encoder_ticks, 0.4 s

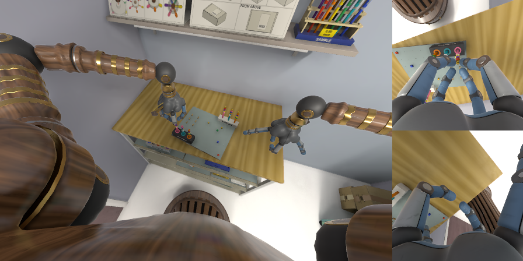R joints 71 95 -107 132 82 -74 -106, 494 -320 990, 0 0 -100, -98 22 0, 18, tips 0 -19 163, 146 0 157, 0 19 163, -146 0 158. L joints 55 99 -103 127 90 -75 2, 532 222 1025, -2 0 -100, -36 93 1, 19, tips 0 20 179, 19 0 179, 0 -19 179, -19 0 179. Torso joints 387. Base. Camera 105 13 1618, 53 11 -84, 19 -98 0
2852,3131,833,3550,2986,1208,843,18,0,-19,163,146,0,157,0,19,163,-146,0,158,2679,3170,873,3496,3070,1197,2065,19,0,20,179,19,0,179,0,-19,179,-19,0,179,387,0,0,2048

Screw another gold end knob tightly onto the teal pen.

2852,3130,831,3549,2985,1209,842,18,0,-19,163,146,0,157,0,19,163,-145,0,158,2676,3161,875,3488,3069,1198,2512,19,0,20,179,19,0,179,0,-19,179,-19,0,179,389,0,0,2048
